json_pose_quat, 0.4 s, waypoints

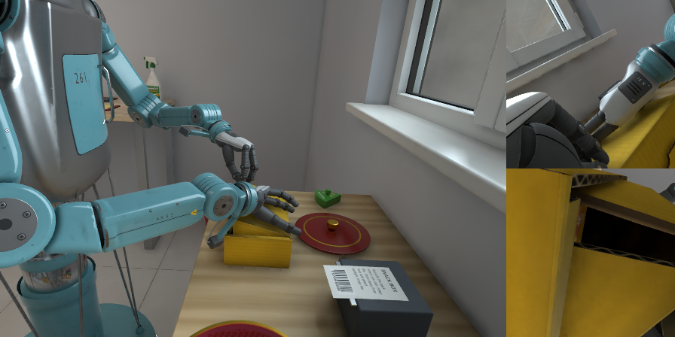R 570 -140 797, 87 -10 -49, 16 98 8, 77, tips 14 1 125, 21 92 126, 4 94 125. L 471 -24 839, 11 -45 -89, -73 57 -38, 0, tips 15 -41 123, 22 -50 125, 4 -49 125. Base. Camera 377 -707 1134, 16 92 -35, 99 -16 4
{"right": {"position": [0.570, -0.140, 0.797], "rotation": [0.506, 0.087, 0.858, -0.007], "gripper": 0.077, "thumb": [0.014, 0.001, 0.125], "index": [0.021, 0.092, 0.126], "middle": [0.004, 0.094, 0.125]}, "left": {"position": [0.471, -0.024, 0.839], "rotation": [0.044, 0.401, -0.885, 0.234], "gripper": 0.000, "thumb": [0.015, -0.041, 0.123], "index": [0.022, -0.050, 0.125], "middle": [0.004, -0.049, 0.125]}, "base": [0.000, 0.000, 0.000]}

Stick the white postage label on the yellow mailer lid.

{"right": {"position": [0.573, -0.141, 0.802], "rotation": [0.502, 0.089, 0.860, -0.004], "gripper": 0.079, "thumb": [0.015, 0.000, 0.125], "index": [0.021, 0.094, 0.126], "middle": [0.004, 0.093, 0.125]}, "left": {"position": [0.470, -0.024, 0.835], "rotation": [0.043, 0.401, -0.885, 0.234], "thumb": [0.015, -0.044, 0.123], "index": [0.022, -0.048, 0.125]}}
